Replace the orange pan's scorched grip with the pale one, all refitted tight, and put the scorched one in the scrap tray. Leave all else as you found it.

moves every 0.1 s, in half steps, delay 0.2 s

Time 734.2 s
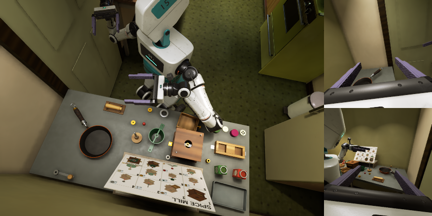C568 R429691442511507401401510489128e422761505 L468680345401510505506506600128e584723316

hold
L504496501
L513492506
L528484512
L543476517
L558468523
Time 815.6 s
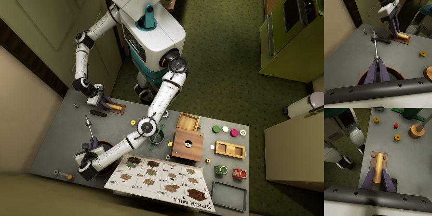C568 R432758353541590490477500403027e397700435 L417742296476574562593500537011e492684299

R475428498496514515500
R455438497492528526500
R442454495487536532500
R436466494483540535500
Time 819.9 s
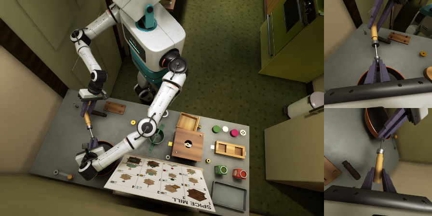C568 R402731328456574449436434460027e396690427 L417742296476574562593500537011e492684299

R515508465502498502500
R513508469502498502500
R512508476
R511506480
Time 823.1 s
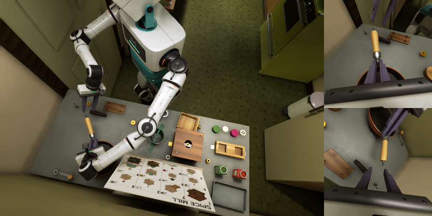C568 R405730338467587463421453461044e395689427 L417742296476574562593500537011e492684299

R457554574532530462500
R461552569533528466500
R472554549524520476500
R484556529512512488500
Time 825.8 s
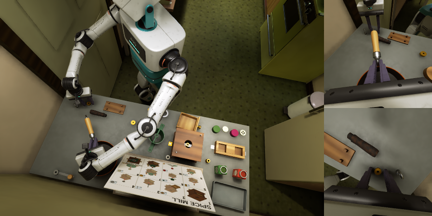C568 R392762359500600500402501481044e396698434 L417742296476574562593500537011e492684299

R502498500500500500475
hold
hold
hold
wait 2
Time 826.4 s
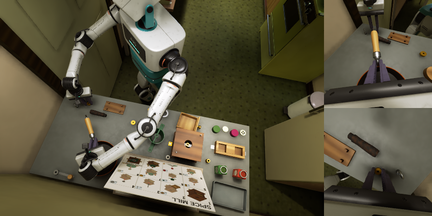C568 R392762359501600500402501481025e396698434 L417742296476574562593500537011e492684299

R500488500
R500474500
R500450500498502500500e494488501
R503432495493506497500
R506438485478516489500
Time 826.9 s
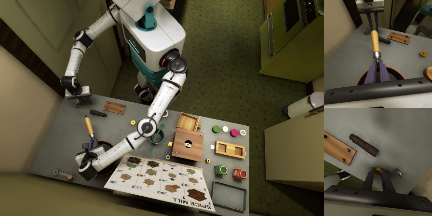C568 R392758359500600500402500481025e395697434 L417742296476574562593500537011e492684299

R510454474465526481500
R512468472458532476500
R511474470457532473500
R511476470459532470500
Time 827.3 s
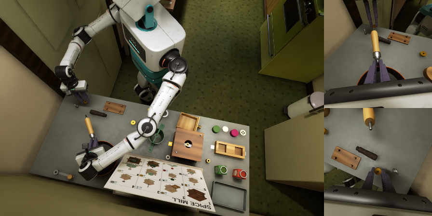C568 R394746355508598480400508495025e393697440 L417742296476574562593500537011e492684299

R511474470458530468500
R511474470460528466500
R512474472461528462500
R512472472461526460500e537554539
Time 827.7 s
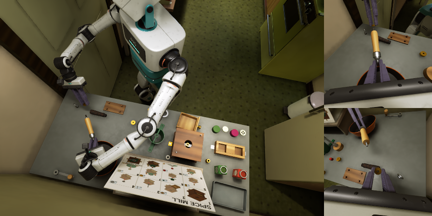C568 R396740349521582447406532512025e394706453 L417742296476574562593500537011e492684299

R510470474463522459500e542554532
R512470474463518457500
R510470474464516455500
R508472474467514457500
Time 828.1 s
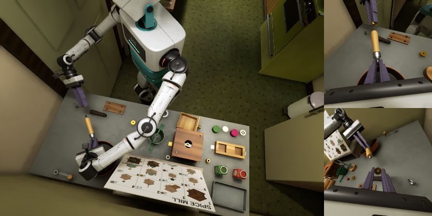C568 R398734342531556423423563515025e401717462 L417742296476574562593500537011e492684299

R510476474472512462500
R513488469482508475500
R515498465490502487500
R513502468
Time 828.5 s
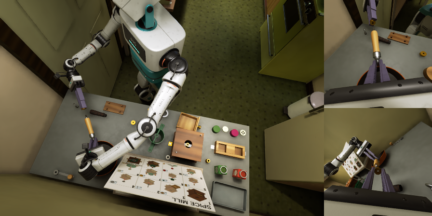C568 R400729337535526410447585504025e411727463 L417742296476574562593500537011e492684299

R510504476
R506504489
R504502497500502500500
hold
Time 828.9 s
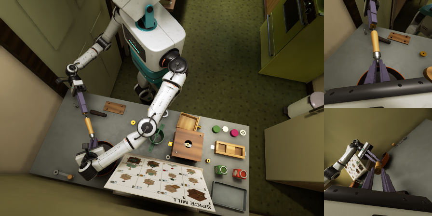C568 R403729330536522409450587501025e413728457 L417742296476574562593500537011e492684299

R500500502500500500500
R498498500
R500498498
R501500496
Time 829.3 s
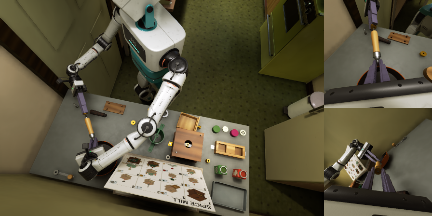C568 R403729330535522409450587502025e414728457 L417742296476574562593500537011e492684299

R503502493
R503502493
R505500491
R505500491
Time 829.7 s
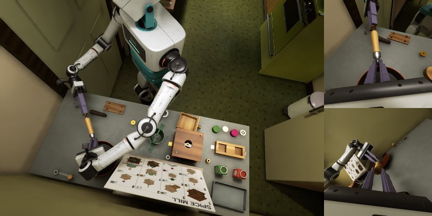C568 R403730329535522409450587502025e414728456 L417742296476574562593500537011e492684299

R503500493
hold
hold
hold
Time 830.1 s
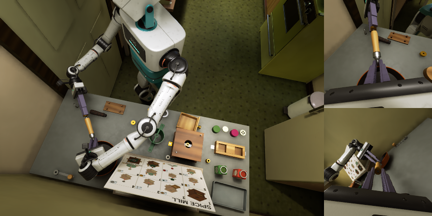C568 R404730327535522409450587502025e414728455 L417742296476574562593500537011e492684299

R502500498
R505502491
R506502487
R506502487
R506502489
R504502489
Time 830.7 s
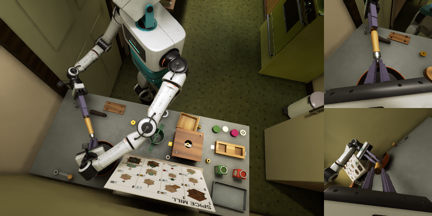C568 R404730326535522409450587502025e414728454 L417742296476574562593500537011e492684299

R503502493
hold
R502502498500500500500
hold
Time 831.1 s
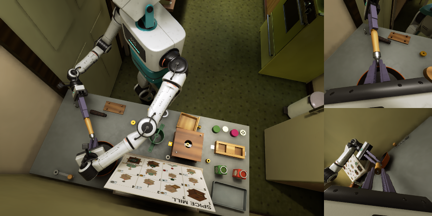C568 R405731324535522409450587502025e414728452 L417742295475574562593500537011e492684299

R502500498
hold
R502498502
R501500504500500500522
R499500504
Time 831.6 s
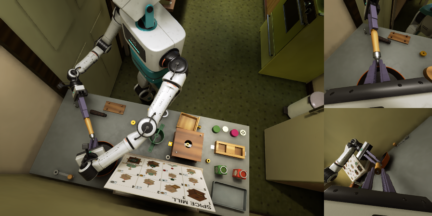C568 R405731324536522409450587502025e414728452 L417742295475574562593500537011e492684299

hold
hold
hold
hold
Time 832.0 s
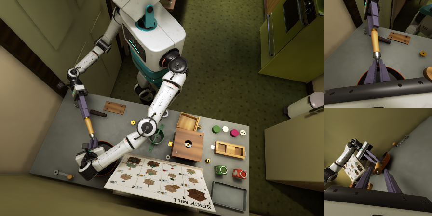C568 R405731324536522409451587502047e414728452 L417742296476575562593500537011e492684299

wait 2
R496496513
R488492528
R478490552504500501500
R468490568511500504500
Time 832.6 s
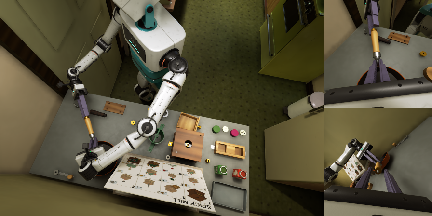C568 R404730326535522409450587502047e414728453 L417742296476574562593500537011e492684299

R465502556530500509500e456468531
R461514537547500515500
R461522524555500517500
R459526525556500519500
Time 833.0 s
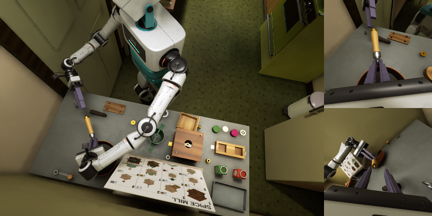C568 R398730338534538414446583515047e408725462 L417742296476574562593500537011e492684299

R459524525556502519500
R459522525556502519500
R460520527556502519500
R460518529556504521500
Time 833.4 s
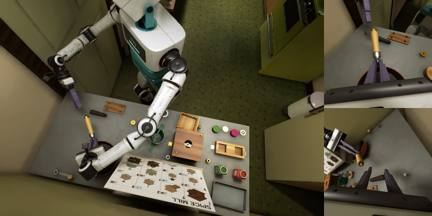C568 R389735343525574438436561547047e396710455 L417742296476574562593500537011e492684299

R460516529556504521500
R460516529554502522500
R462522528550502520500
R467528524543502517500
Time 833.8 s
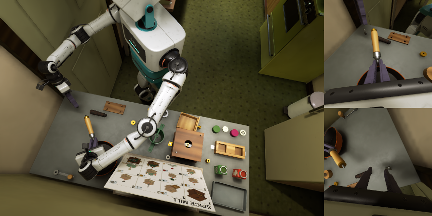C568 R379740350511596474431526568047e392694440 L417742296476574562593500537011e492684299

R482532513526502510500
R495528505
R498518502
R500506500
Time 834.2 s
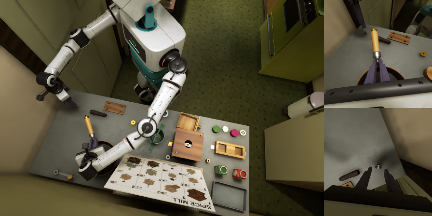C568 R374745354501600500431501572047e396686425 L417742296476574562593500537011e493684299

hold
hold
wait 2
R502510500500500502500
R502522500
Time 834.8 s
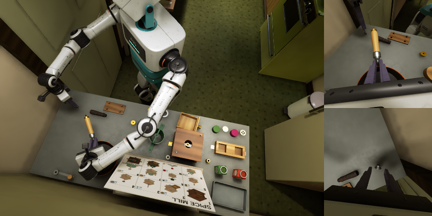C568 R374747354501600500431501572047e396687425 L417742296476574562593500537011e493684299

R502532500
R500538500500502500500
R500536500
R500526500
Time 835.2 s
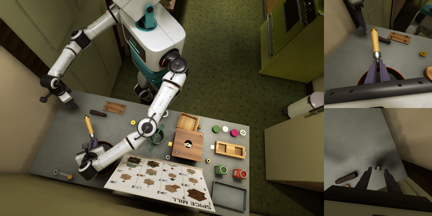C568 R374751354500600500431500572047e397689425 L417742296476574562593500537011e493684299

hold
hold
R500500500
hold
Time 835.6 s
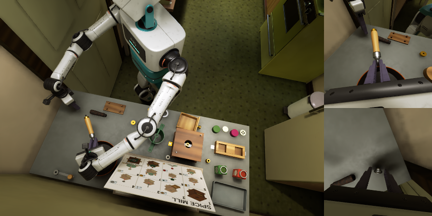C568 R374757354500600500431500573047e398691425 L417742296476574562593500537011e492684299

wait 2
R502500502
R502500502500500500460
R502498502500500500460
R500498502500500500460
R500500500500500500460
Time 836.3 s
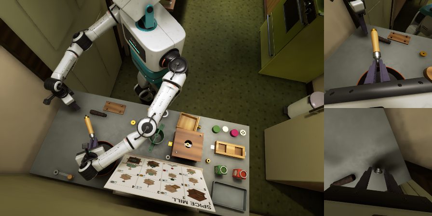C568 R374757354500600500431500573047e398691425 L417742296476574562593500537011e492684299

R500500500500500500490
R500500500500500500490
R500500500500500500490
hold
hold
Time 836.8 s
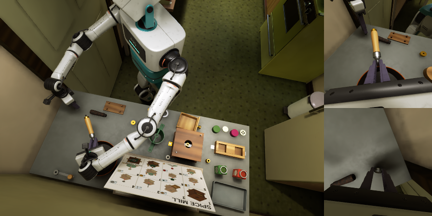C568 R374757354500600500431500573030e397691425 L417742296476574562593500537011e492684299

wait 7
R502488502
R502472500
R502446498496500499500
R508430497489500496500e485488519
R520440489474498488500
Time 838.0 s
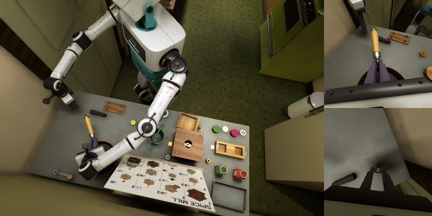C568 R374756354500600500431500573030e397690426 L417742296476574562593500537011e492684299

R532460483457498483500
R537472480448498480500
R537476480446498478500
R537476480448498478500
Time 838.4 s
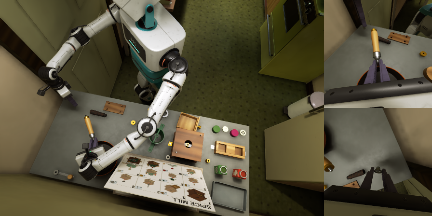C568 R378742351507598480431519570030e393692436 L417742296476574562593500537011e492684299

R537476480448498478500
R538474482446498480500
R538472484446498480500
R536472484446498480500
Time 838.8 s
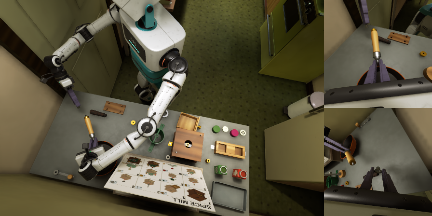C568 R387737347522580444436555554030e393705453 L417742296476574562593500537011e492684299

R534472484446498480500e553568538
R534472484448498482500e558564523
R532474483455500485500e558554509
R526486475470502489500e543536491
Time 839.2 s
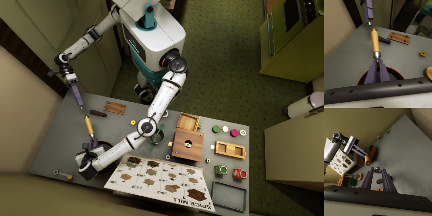C568 R394731343532547418446580525030e403719465 L417742296476574562593500537011e492684299

R521498468485500494500
R515504467494500499500
R512506474498500500500
R508502487
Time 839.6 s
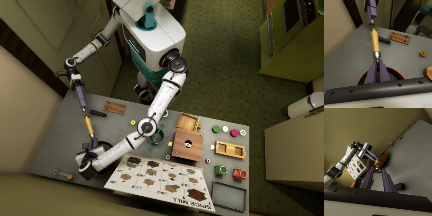C568 R400728338535523409453588504030e412727464 L417742296476574562593500537011e492684299

hold
hold
hold
R502502500
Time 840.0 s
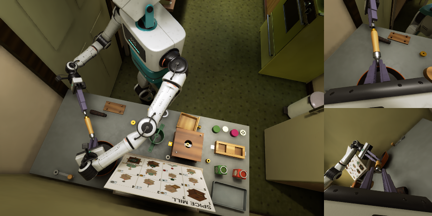C568 R402728334535522409453588503030e413728461 L417742296476574562593500537011e492684299

R502502500498500498500
R502502498
R503502493500500500500
R505502491
R505502491
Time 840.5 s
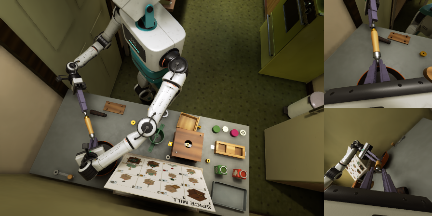C568 R402729334535521409454589503030e413728461 L417742296476574562593500537011e492684299

hold
hold
hold
R500500498
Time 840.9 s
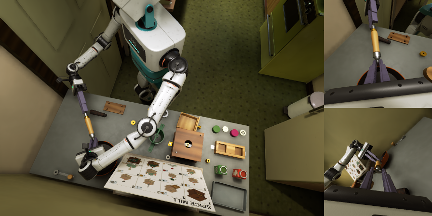C568 R403729332535522409453588503030e413728459 L417742296476574562593500537011e492684299

R501500496
R503500493
R505502493
hold
hold
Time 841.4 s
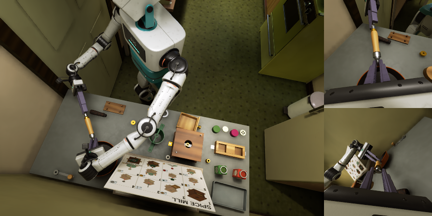C568 R403729331536522409453588503030e413728459 L417742295476575562593500537011e492684299

R503500495514510463500
R503498495528518425500
R503498495534522411500
R504498497534522411500
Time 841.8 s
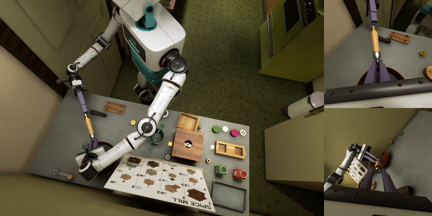C568 R403729331536522409471595511030e413728459 L417742295476575562593500537011e492684299

R504498497534522411500e502502498
R502498498534522411500
R501498496534522409500
R501498496534522409500
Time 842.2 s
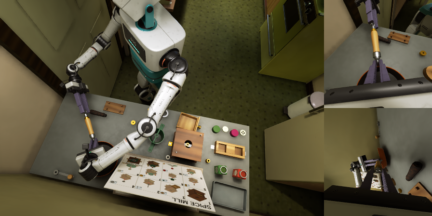C568 R403729331535522409538585535030e412728459 L417742295476575562593500537011e492684299

R502498498534522411500
R502498498534522411500
R501500496534522409500
R501500496533520414500e499500496
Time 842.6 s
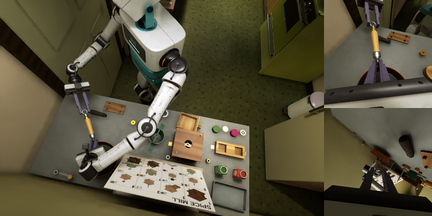C568 R403729331535522409586531541030e411727459 L417742295476575562593500537011e492684299

R501500496526516433500
R504498497517512455500
R504500497508506476500
hold
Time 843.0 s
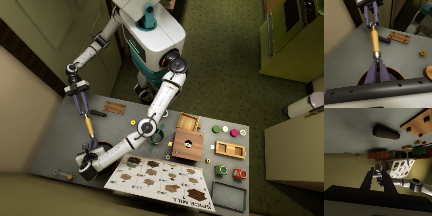C568 R403729331535522409592473529030e410726459 L417742295476575562593500537011e492684299

hold
hold
R504500497500500500516
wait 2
R504500497
hold
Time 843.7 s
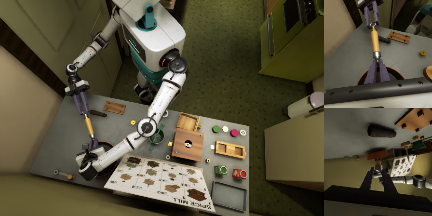C568 R403729331535522409590466527030e410726460 L417742295476575562593500537011e492684299

hold
R500500500491494522500
R500500500475486561500
R500498502464480589500
